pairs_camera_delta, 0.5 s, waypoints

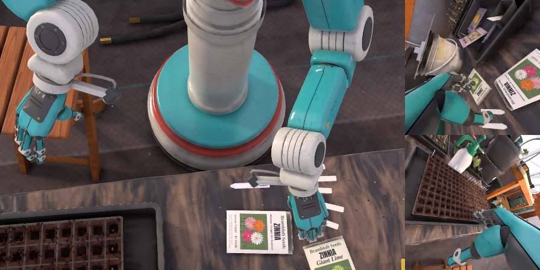R -193 2 573, -1 37 93, -62 73 -30, 63, tips 10 -8 81, 14 69 82, 3 70 83, -8 70 80, -19 69 68. L 157 136 706, 8 28 96, -27 -92 29, 46, tips 10 -3 82, 14 -59 83, 3 -59 83, -8 -59 80, -19 -60 72. Camera 806, 1 -37 -93

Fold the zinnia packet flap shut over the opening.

R: position x=+0 y=+0 z=+0 rotation rx=-0.1 ry=+0.0 rz=+0.0 | L: position x=+2 y=+25 z=+57 rotation rx=+1.0 ry=-5.1 rz=-20.6 grip=-1 thumb thumb_x=+0 thumb_y=+1 thumb_z=+0 index index_x=+0 index_y=+0 index_z=+0 middle middle_x=+0 middle_y=-1 middle_z=+0 ring ring_x=+0 ring_y=+0 ring_z=+0 little little_x=+0 little_y=+0 little_z=+0
